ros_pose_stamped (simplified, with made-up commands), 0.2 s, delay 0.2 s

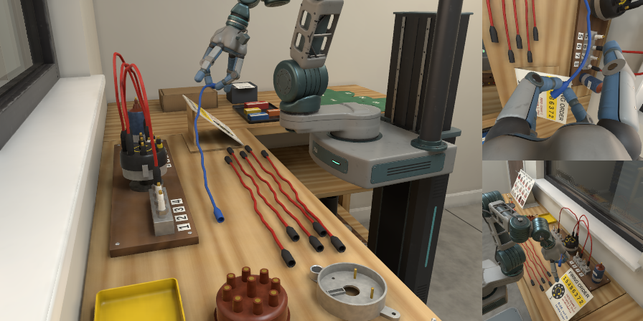R 426 -166 1070, 43 4 -90, 65 -70 28, 9, tips 0 -14 156, 98 0 156, 0 14 156, -98 0 155. Base. Camera 755 963 1283, -32 -88 -36, -94 34 -2
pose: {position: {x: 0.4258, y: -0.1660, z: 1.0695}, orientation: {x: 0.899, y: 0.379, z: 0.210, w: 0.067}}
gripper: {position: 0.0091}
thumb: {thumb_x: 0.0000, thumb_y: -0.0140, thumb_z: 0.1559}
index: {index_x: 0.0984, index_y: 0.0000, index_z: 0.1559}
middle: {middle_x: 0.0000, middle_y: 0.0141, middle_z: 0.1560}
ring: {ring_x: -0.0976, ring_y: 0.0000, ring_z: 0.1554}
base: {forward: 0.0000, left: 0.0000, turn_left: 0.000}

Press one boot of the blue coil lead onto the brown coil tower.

pose: {position: {x: 0.4099, y: -0.1994, z: 1.0939}, orientation: {x: 0.899, y: 0.323, z: 0.295, w: 0.030}}
gripper: {position: 0.0000}
thumb: {thumb_x: 0.0000, thumb_y: -0.0031, thumb_z: 0.1501}
index: {index_x: 0.0994, index_y: 0.0000, index_z: 0.1549}
middle: {middle_x: 0.0000, middle_y: -0.0045, middle_z: 0.1451}
ring: {ring_x: -0.0977, ring_y: 0.0000, ring_z: 0.1554}
